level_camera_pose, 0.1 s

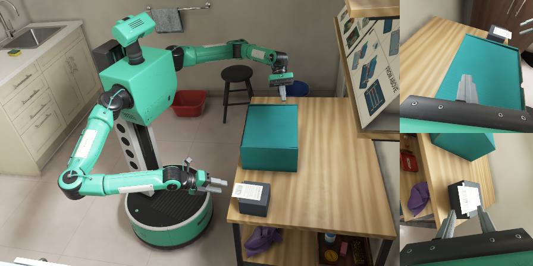R -50 999 930, 86 49 13, 50 -85 -15, 44. L 277 891 1353, -2 61 -79, -100 2 4, 0. Base. Camera 1116, -8 61 79, 99 13 0
R488750483586549513550415485044 L569723588498561421400502504000 B500500500

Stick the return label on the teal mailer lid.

R489750483
